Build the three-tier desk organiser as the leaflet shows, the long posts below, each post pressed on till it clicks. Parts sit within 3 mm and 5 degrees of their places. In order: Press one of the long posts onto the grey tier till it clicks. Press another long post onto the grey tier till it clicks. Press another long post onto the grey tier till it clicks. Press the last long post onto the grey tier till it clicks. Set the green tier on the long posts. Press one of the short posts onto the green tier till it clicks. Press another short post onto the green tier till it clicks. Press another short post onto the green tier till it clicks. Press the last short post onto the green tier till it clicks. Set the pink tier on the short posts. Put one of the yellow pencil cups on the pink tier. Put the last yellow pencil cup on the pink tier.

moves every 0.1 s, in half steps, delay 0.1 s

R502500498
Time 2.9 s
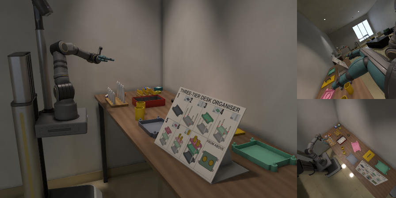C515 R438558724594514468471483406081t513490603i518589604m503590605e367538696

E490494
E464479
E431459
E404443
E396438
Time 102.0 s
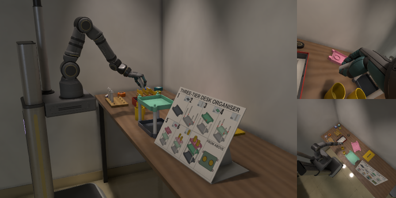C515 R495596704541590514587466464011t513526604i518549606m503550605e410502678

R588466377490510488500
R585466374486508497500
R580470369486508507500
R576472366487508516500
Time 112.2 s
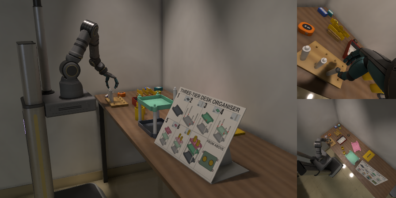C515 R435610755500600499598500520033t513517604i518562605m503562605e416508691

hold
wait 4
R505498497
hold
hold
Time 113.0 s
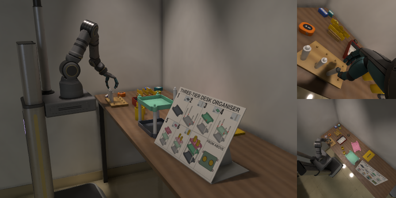C515 R435610755500600500598500521033t513517604i518562605m503562605e415508691

hold
hold
R502524498
R502548498
R502576498
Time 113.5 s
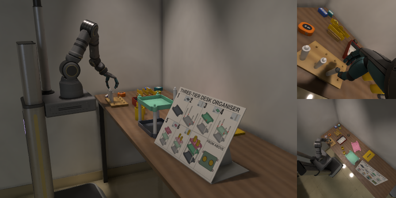C515 R435611755500600500598500521033t513517604i518562605m503562605e417509692

R502590500502500500500t500502500i500498500m500497500
R500592500t500503500m500499500
R500586498t501507499i500496499m500498499
R500568498t500501500i499500500m500499500
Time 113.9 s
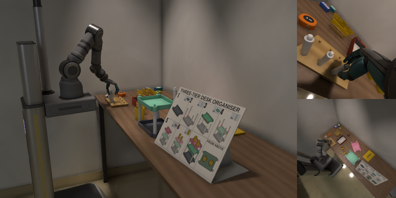C515 R435625755500600500598500520029t513519604i518560605m503560605e423518700

R500550498t500503500i500498500m500498500
R500528498t500498501i500500501m500499501
Rt500503500i500499500m500499500
Rt500498500i500501500m500501500
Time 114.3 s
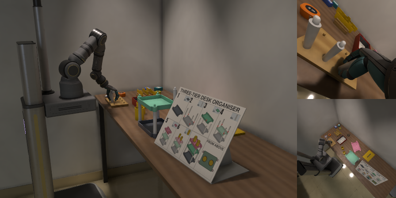C515 R435633755500600500598500521026t513521604i518559605m503559605e425522703

Rt500502500i500497500m500497500
Rt500504500i500496500m500495500
hold
Rt500504500i500495500m500495500
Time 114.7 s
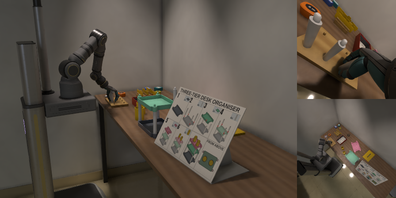C515 R435633755500600500598500520020t513523604i518556605m503556605e425522703

Rt500504500i500495500m500495500
Rt500499500i500495500m500495500
Ri500495500m500495500
Ri500500499m500495500
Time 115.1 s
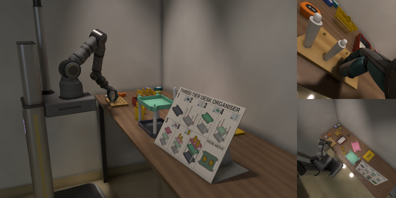C515 R435633755500600500598500521014t513524605i518551606m503550605e425522703

Ri500501500m500494500
Rt500502500i500499500m500498500
Rt500506499i500495500m500499499
Rt500511497i500493498m501498498
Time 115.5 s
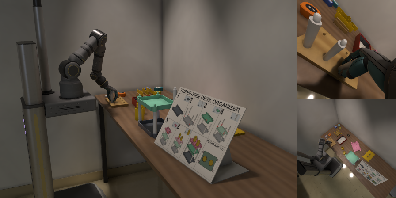C515 R435633755500600500598500520013t513523605i518551606m503547606e425522703

Rt500509498
Rt500509498i499494498m500496498
hold
hold
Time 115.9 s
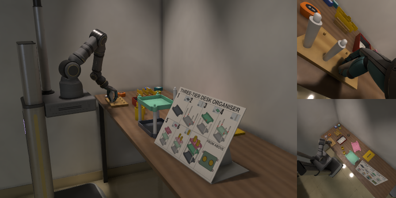C515 R435633755500600500598500521011t513524605i518549605m503547605e425522703

R502480500t501509498
R502460498
R509436496500502500500
R519424486502504498500e478448449
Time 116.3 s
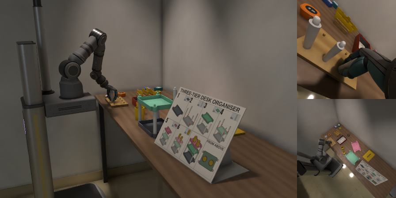C515 R435630755500600500598500520011t513524605i517549606m503546605e424519701

R547424469505508497500
R573432450507514495500
R597440434510520492500
R609446424512524490500
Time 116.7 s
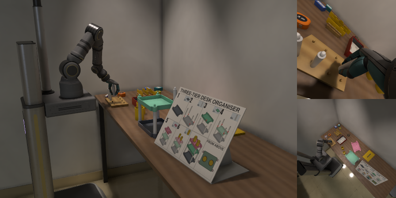C515 R443618750502600503599498516011t513524605i517549606m503546605e420510691

R614450419513526486500
R615452415515530485500
R614452413516534481500
R612454410517536479500
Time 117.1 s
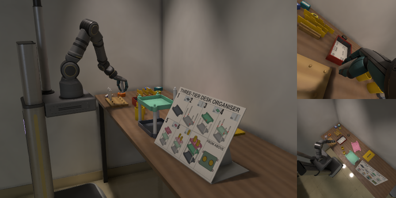C515 R461610738510599510600490501011t513524605i517549606m503546605e415505682

R606454409517538477500
R603456406517540475500
R597454401515540475500
R592454396514540472500
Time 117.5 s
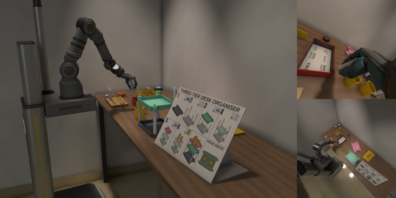C515 R478603724524596515596479479011t513524605i517549606m503546605e413503678

R586454389511536474500
R577456383507534477500
R570458377504530482500
R562460374498526487500t500509498m501498499
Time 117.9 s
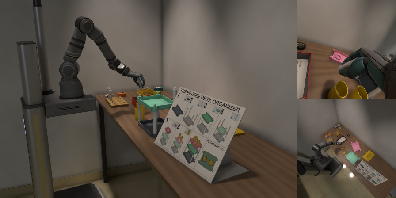C515 R492596706540591515586469459011t513524605i517549606m503546605e411502675

R557462369495524493500
R550464365492522500500
R542468362492524509500m500497499
R537472358493524517500t500510498i500493498
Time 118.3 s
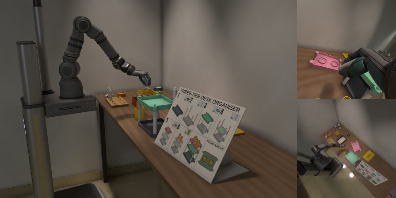C515 R501590686544589507579465449011t513524605i517549606m503547605e408501671

R531478355495526524500t500509498i500494498
R527480355496528528500t501510497i500493497
R521484353498530530500t501511497i499492497m501496498
R519488355500532531500t501512496e521510466
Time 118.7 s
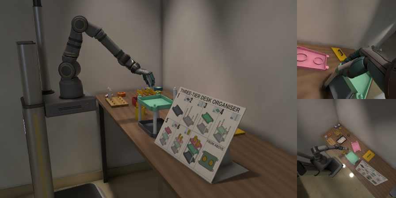C515 R505587663533594499575473439011t512525605i518549605m503547606e408501668

R515492354502530529500t501510497i499493498e529514459
R514494352504530529500t501509498i500494498m500497499
R510496351507528526500
R510498351507526524500
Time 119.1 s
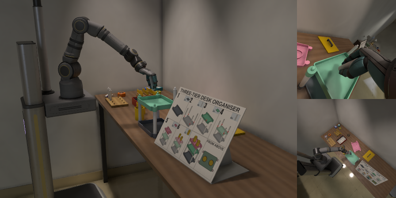C515 R507585639517598496566485427011t512524605i518549606m504547606e413504661

R508502351506522522500
R506504350504520519500
R504510358505518515500
R502514370505516513500
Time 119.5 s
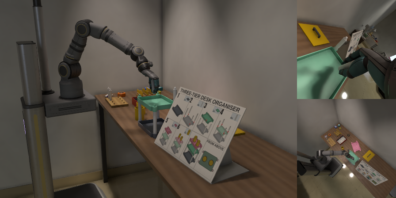C515 R508586616505600498558496418011t512524605i518549605m503547606e419509652

R501522404
R500526439501506504500
R502522472
hold
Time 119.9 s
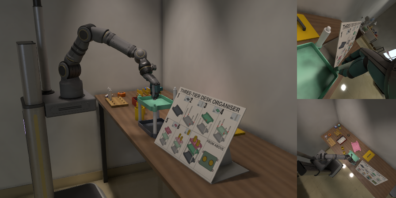C515 R508589601500600500553500415011t512524605i518549605m503547606e423514646

hold
R500502500500500500500t502509497
hold
hold
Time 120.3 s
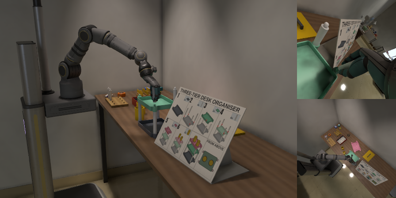C515 R508590600500600500553500415011t513525605i518549605m503547606e423514645

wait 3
R502498502
hold
R500498502
R500500502
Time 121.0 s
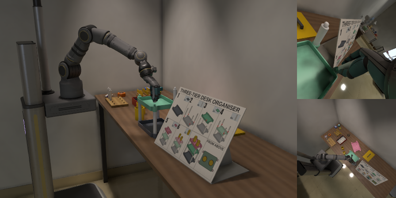C515 R508590600500600500553500415011t513525604i518549605m503547606e423514645

hold
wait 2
R500512500
R500524498
R500532498500500502500
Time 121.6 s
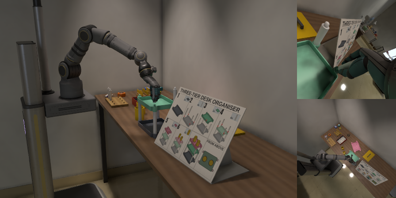C515 R508592600500600500553500415011t513525604i518549605m503547606e424514645

R500532498
R500532500
R500534502
R500534502
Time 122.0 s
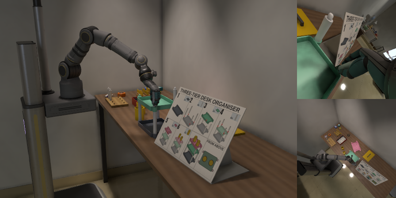C515 R508596600500600500553500415010t513525604i518549605m503546605e425516645

R500536502
R500536500t500510498i499493498m500497499
R500532500t500511497i499492497m500496498
R500518502i499493498
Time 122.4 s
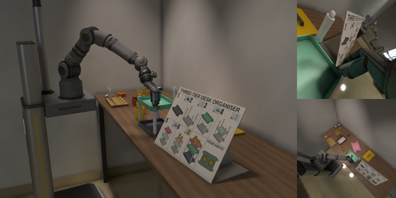C515 R508597599500600500553500415009t513525604i518548605m503545605e426516644

R500506502
R500498502
R500492502
R498492502
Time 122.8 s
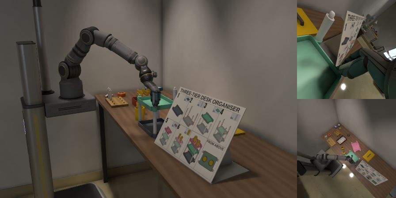C515 R508597600499600500553501415010t513525604i518548606m503546605e426516644

hold
hold
hold
R500496500
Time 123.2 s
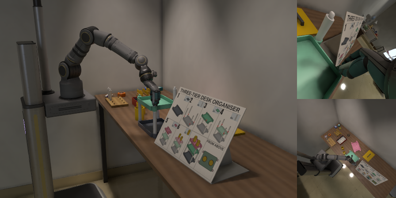C515 R508596600499600500553500415010t513525604i518548606m503546605e425516645

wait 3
R500500500t500509498i500494498m501497499
R500502500t500503499i500498499m500499499
Rt500499500i500501500m500501500
R500498500t500500499m499500500
R500472502t500499500m500501500
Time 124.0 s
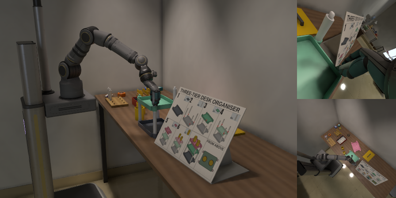C515 R508596600499600500553500415012t513523604i518549606m503547605e425516645

R500440502t500499500i500501500m500501500
R500400500t500496500i500505500m500505500
R500380502t500490500i499514499m500514500
R502382509t500492500
